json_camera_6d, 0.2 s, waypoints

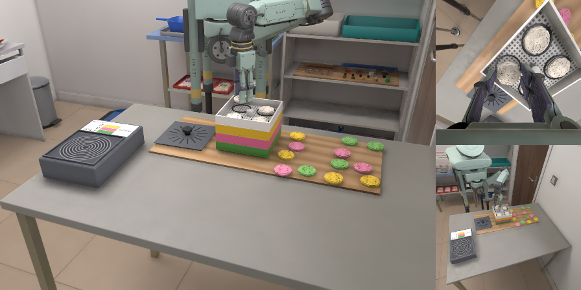R 76 -165 1309, 3 87 49, 40 44 -80, 49. Base. Camera 656, -2 -87 -49
{"arm": {"position": [0.076, -0.165, 1.309], "rotation": [0.914, -0.217, 0.341, 0.404, 0.437, -0.804], "gripper": 0.049}, "base": [0.000, 0.000, 0.000]}

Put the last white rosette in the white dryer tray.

{"arm": {"position": [0.077, -0.154, 1.315], "rotation": [0.915, -0.217, 0.341, 0.403, 0.437, -0.804], "gripper": 0.047}, "base": [0.000, 0.000, 0.000]}
